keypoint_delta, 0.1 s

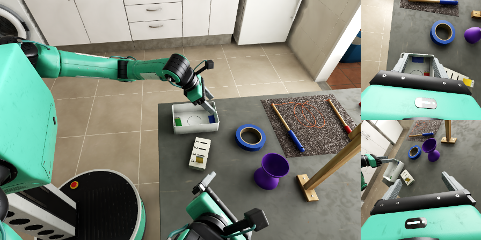R 96 487 165, 42 62 66, 64 31 -70, 110. L 99 596 562, 61 80 -2, -1 -1 -100, 66. Camera 1507, -2 78 63, 100 3 0

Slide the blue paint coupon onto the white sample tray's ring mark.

R500500500499500500500500500 L515523489493512513479510513
